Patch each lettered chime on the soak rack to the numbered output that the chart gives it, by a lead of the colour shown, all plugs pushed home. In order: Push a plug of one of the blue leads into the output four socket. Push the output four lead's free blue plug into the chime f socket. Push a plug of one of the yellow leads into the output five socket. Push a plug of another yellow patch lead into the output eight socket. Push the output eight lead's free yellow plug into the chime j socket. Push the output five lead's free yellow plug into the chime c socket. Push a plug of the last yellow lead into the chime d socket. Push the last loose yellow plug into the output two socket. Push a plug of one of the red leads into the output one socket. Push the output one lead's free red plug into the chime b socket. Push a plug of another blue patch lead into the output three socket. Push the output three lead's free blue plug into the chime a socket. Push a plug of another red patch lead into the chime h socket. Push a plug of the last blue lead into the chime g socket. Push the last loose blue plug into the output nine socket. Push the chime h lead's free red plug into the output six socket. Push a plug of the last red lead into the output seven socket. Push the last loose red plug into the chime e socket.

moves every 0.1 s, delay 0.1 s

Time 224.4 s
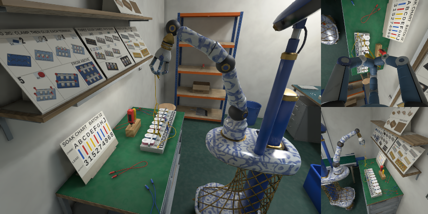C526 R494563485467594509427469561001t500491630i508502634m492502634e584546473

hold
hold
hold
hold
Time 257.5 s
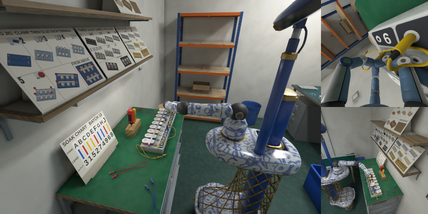C526 R523690634515554583409540490001t500493633i507504629m492507633e540629510

R500502499496500501500
R501502498494500501500t500507495i497498498m509492493
R501502498492500501500t500508495i496497497m509492492e503485508
R501503498490500502500i495497497m510492492
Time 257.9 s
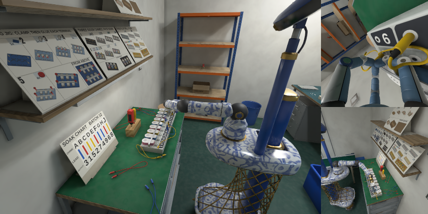C526 R524691634514560578408538487001t500493633i507504630m492507633e541624513

R500502498490500502500
R500502499492500501500t500508494
R499502499495500501500
R500502499497500501500
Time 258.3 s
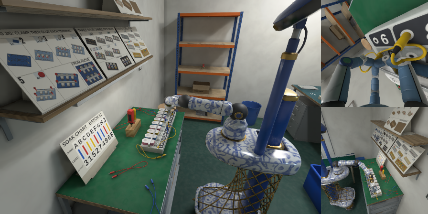C526 R523691633513569572408534483001t500492633i506504630m492507634e542619517

hold
R500502500
hold
hold
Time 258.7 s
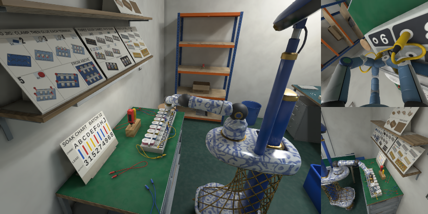C526 R524691633513569571408534483001t500492633i506504630m492507634e543618517

hold
R500503499
R500504500
R500506500
R500507500
R500507500
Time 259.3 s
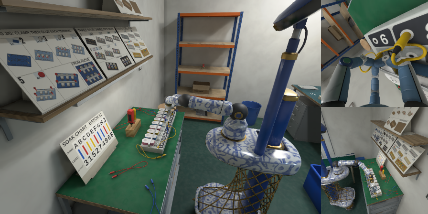C526 R524691633512569571408534483001t500492633i506504630m492506633e543619518

R500508500
hold
hold
R500502499
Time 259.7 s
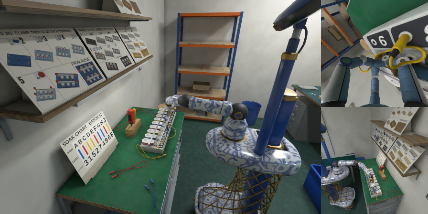C526 R524693633513569571408534483001t500492633i506504630m492506633e543619518

R500500499
R499499499
R499499499
R500499499
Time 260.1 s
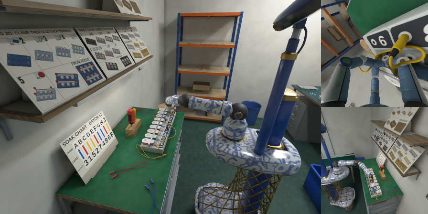C526 R524692633513569571408534483001t500492633i506504630m492507634e543619518

R500499499t500507496i498499498m508493494
Rt500506497i499499499m507494495
Rt500505497i500499500m506494496
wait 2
Rt500504497i500500499m504495496
Rt500498498i504502501m500498497
Rt500492500i507504502m494501498
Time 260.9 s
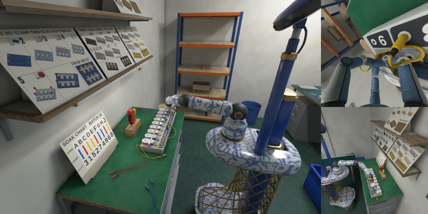C526 R523692633513569571408534483001t500492634i507504631m492507634e543619517

Rt500490500i508504502m492502498
Rt500491499m492503499
Rt500496499m496502500
hold
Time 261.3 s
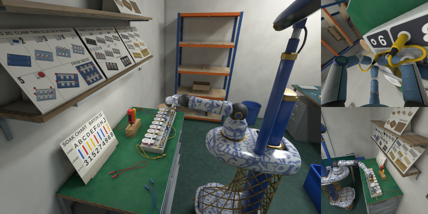C526 R523692633513569571408534483019t500482633i515508632m485508632e543619517

hold
R499495496
R498488489
R495477481499500500500
R492467474498500500500
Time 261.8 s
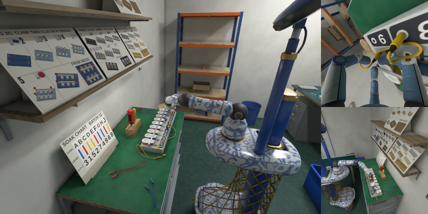C526 R523689630512570571407534483020t500482633i515509633m484509632e541614513

R489461468495501502500e497464474
R486460464492502504500
R483464463488502505500
R481470461485502506500
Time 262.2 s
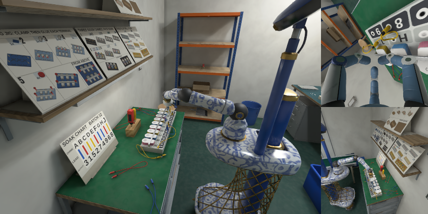C526 R518674616510575565406528481020t500482633i515509633m484509632e542597504

R479478458484503507500
R478484456484503507500
R477489455483503507500e507482493
R477492454483503507500
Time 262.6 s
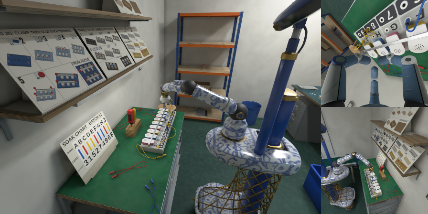C526 R509666598504588547403515480020t500482633i515509633m484509632e545586500

R477495454483503506500
R477498454483503506500
R479499454483503506500
R483499452483503506500
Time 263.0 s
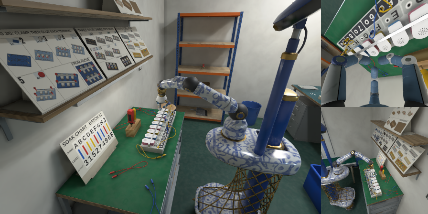C526 R499664579497597526402502482020t500482633i515509633m484509632e547581498

R489499450483503506500e507486493
R496499449483503506500e509483491
R500500449483503506500e510482491
R502501449483503506500
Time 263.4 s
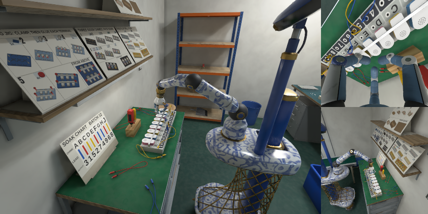C526 R495664557489599504401490488020t500482633i515509633m484509632e551574494

R501502448482503505500
R501502448482503504500
R502504449482503504500
R502506449482503504500
